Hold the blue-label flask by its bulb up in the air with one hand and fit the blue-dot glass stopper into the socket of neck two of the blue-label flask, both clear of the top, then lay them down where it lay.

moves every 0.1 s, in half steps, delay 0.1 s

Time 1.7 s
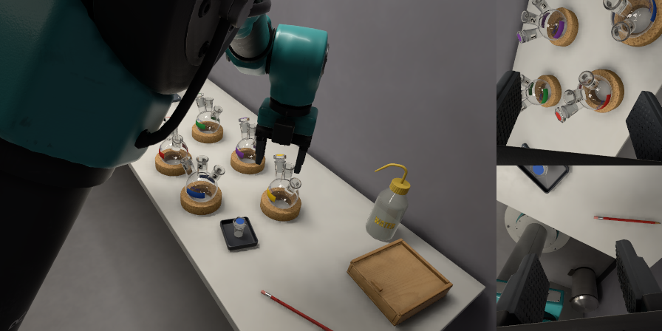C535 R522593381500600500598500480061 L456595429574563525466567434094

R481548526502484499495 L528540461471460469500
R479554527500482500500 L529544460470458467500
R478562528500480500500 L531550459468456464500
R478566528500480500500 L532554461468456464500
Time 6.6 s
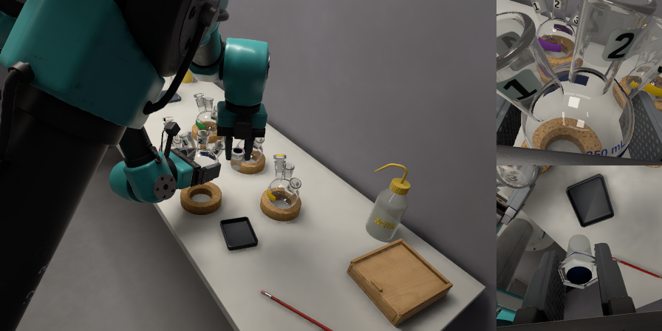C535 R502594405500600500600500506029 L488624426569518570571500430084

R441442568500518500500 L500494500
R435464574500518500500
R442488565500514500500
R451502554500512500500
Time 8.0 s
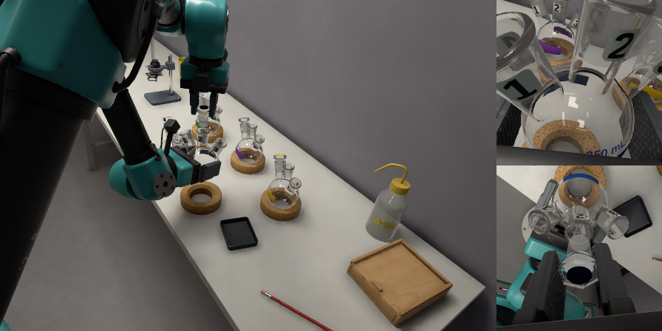C535 R485589424500600500600500491029 L488623426569518570571500430084

R498528501
R500530500
R500530500
R500526500
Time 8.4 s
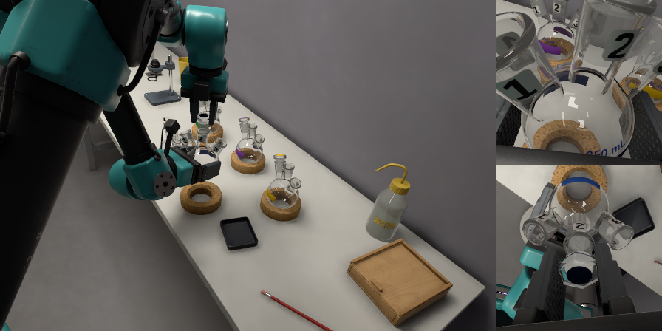C535 R486596424500600499600500491029 L488623426569518570571500430084

R500524500
R500520500
R500520500
R502518499
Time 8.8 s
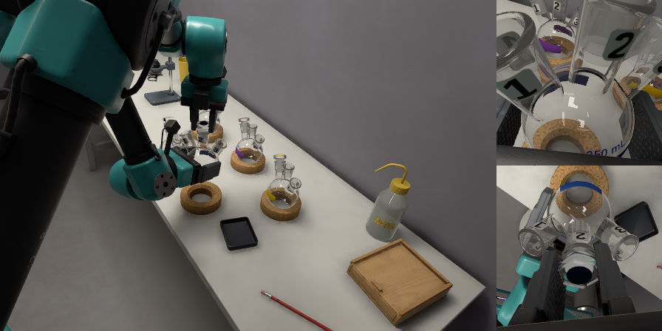C535 R485599424500600499600500491029 L488624426569518570571500430084

R502516499 L500494500502500499500
R502508499 L500494500
R499502498
R499496498
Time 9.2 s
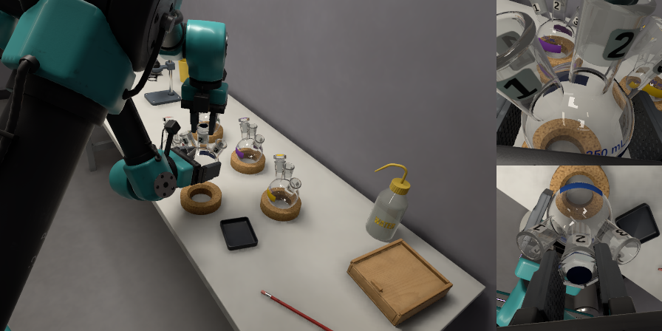C535 R486600424500600499600500491029 L488624426569518570571500430084

R500494500
R502496499
hold
hold
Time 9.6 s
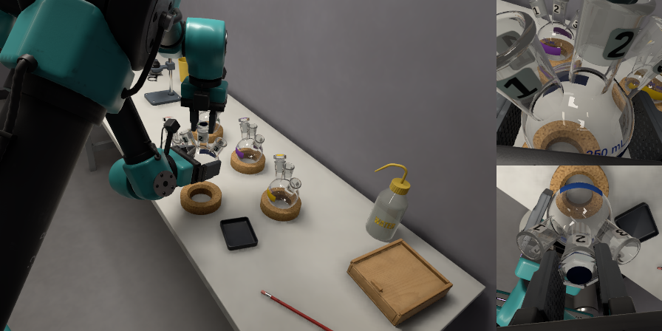C535 R485599424500600499600500491029 L488623426569518570571500430084

R500498500
R500498500500500500513
hold
hold
hold
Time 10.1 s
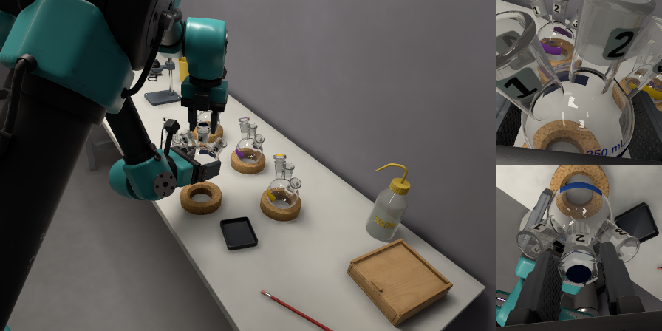C535 R486599424500600500600500491042 L488623426569517570571500430084

R500498500498500501515 L500500500
R501492497 L500506500
R503482493 L500516500
R510470482 L500530500
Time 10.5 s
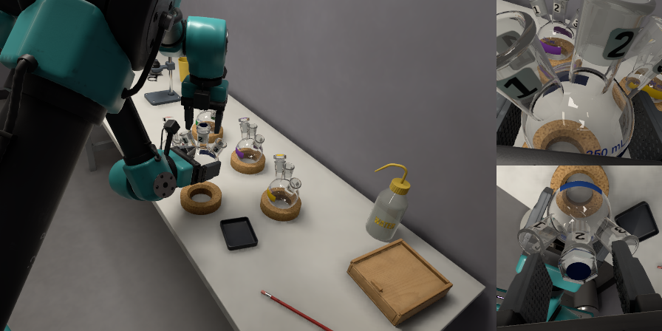C535 R486598424499600499600501491057 L488624426569517570571500430084

R517462468 L500544500
R527466450 L500550500
R535472435 L500550500
R539480431 L500544500
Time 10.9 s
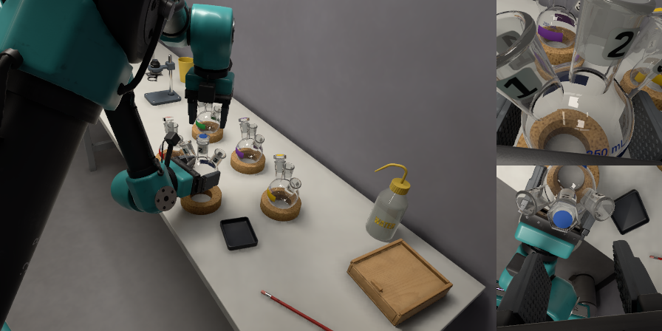C535 R491590415499600499600501491057 L488634426569517570571500430084

R537486432 L500538500
R534492441 L500530500
R525496453 L500522500
R517498468499500498500 L500516500
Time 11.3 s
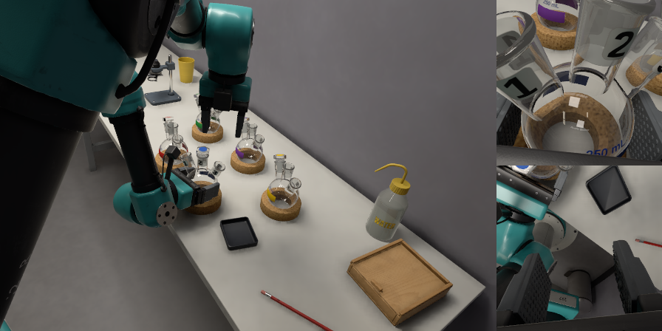C535 R498588402499600499600501491057 L488642426569517570571500430084

R510498482 L500508500
R505498492 L500504500
hold
hold
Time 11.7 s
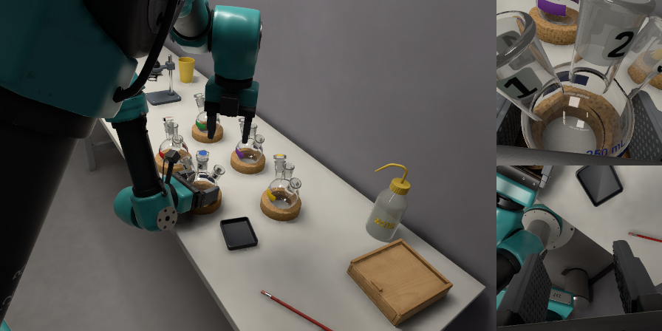C535 R500588398500600499600500491057 L488643426569517570571500430084

L500500500
hold
hold
hold
L500500500500500500510
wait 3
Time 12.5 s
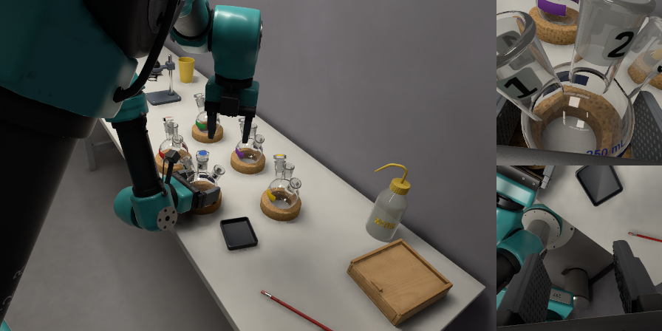C535 R500588398500600499600500491057 L488643426569517570571500430094

hold
L493500493
L483498485
L468490468
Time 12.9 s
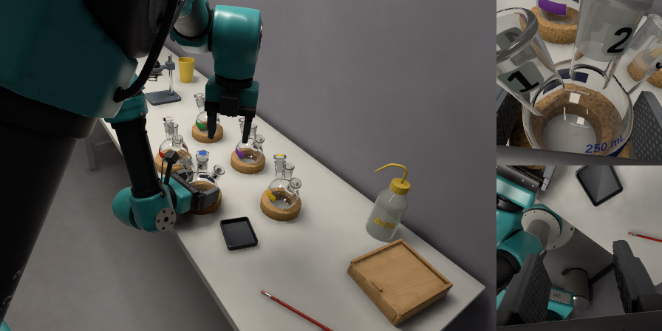C535 R500588398500600499600500491057 L487643425569517570571500430094

L453480452
L446466444
L442450442
L445440447
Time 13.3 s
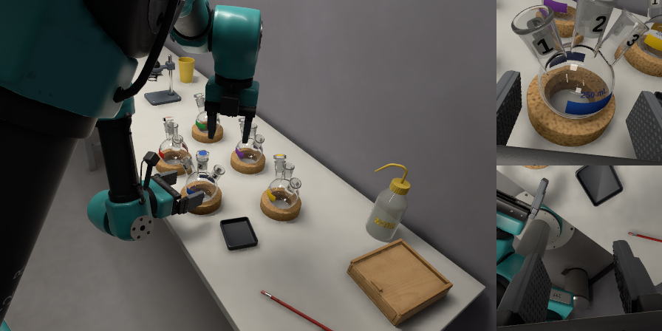C535 R500588398500600499600500491057 L475636413569517570571500430094

L451434453
L464444466
L481464481
L492482491
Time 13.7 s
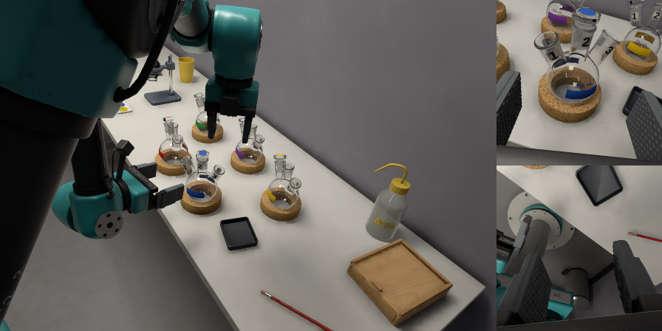C535 R500588398500600499600500491057 L468624405569517570571500430094

hold
L500498500
hold
hold
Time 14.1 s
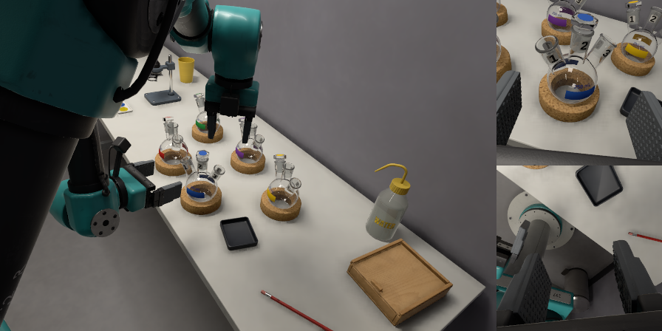C535 R500588398500600499600500491057 L467624405569517570571500430094

hold
hold
hold
hold
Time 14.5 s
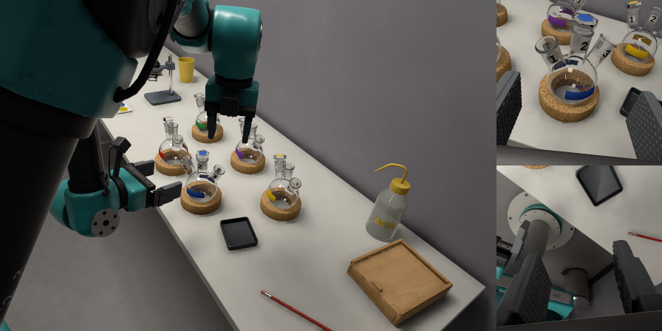C535 R500588398500600499600500491057 L467624405569517570571500430094

hold
hold
hold
hold
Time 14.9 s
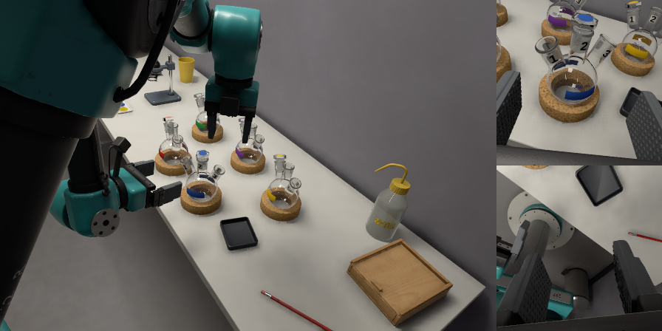C535 R500588398500600499600500491057 L467624405569517570571500430094

done
